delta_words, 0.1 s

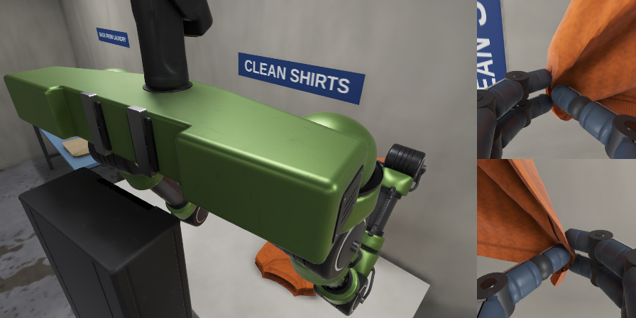R 537 463 781, 59 15 79, 9 -99 12, 0, tips 0 2 142, 12 14 145, -12 15 145. L 68 462 1122, 58 15 80, -9 99 -12, 0, tips 0 5 144, 12 -12 147, -12 -10 147. Base. Camera 1017, 0 50 87, 100 1 0

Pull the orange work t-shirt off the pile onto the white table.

R right 3 up 4 ccw 1t500518488i500483493m500485494 L left 2 up 4 away 2 tipaway 0t500476485i500523489m500522489
